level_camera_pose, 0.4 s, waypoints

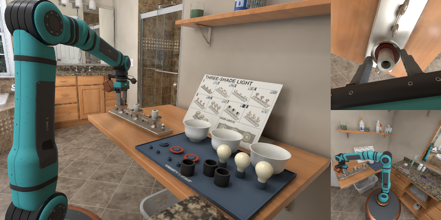R -241 274 1141, 0 100 0, -25 0 -97, 61. Base. Camera 1156, 1 26 97, 100 -5 0
R440568535500600500475500403061 B500500500

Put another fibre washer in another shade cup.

R443554530499600500475500403061
